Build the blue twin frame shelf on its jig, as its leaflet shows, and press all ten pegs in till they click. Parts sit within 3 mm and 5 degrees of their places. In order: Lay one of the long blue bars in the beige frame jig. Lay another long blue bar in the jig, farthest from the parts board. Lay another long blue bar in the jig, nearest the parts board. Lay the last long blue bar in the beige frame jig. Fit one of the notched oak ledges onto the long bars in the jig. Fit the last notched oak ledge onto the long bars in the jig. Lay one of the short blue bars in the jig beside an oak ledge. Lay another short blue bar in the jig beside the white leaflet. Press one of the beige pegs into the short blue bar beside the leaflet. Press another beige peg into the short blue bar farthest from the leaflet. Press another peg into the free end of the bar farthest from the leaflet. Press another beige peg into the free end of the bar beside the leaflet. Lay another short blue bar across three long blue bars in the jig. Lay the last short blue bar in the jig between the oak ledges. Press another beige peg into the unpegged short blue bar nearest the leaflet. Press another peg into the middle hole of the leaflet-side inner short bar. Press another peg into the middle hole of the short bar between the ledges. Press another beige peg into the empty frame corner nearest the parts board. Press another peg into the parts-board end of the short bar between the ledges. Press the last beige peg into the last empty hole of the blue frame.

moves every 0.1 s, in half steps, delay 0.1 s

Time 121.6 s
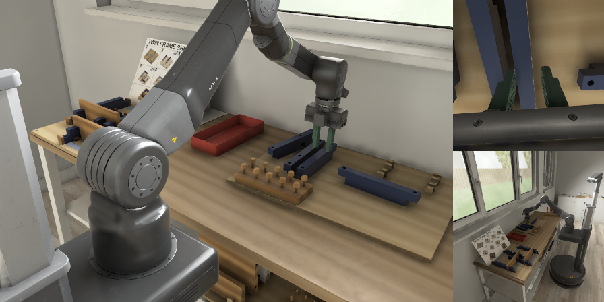C527 R572637521500600501578501437030e512526473

hold
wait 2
R496500500
R494500500
hold
hold
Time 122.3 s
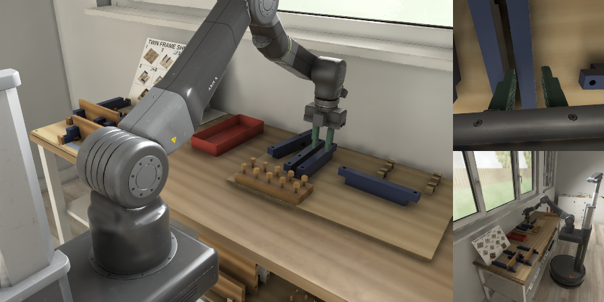C527 R572637521500600501578500437030e512526473

hold
R492504496498500500500
R486508496
R490510496
R496510498
R498508498
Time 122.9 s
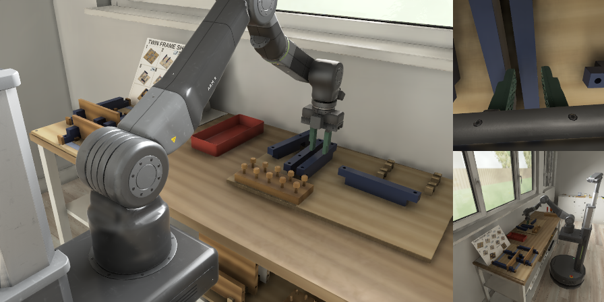C527 R570640521500600500578500437030e511527473

hold
hold
R498502500
R498506500502498498500
R498512500
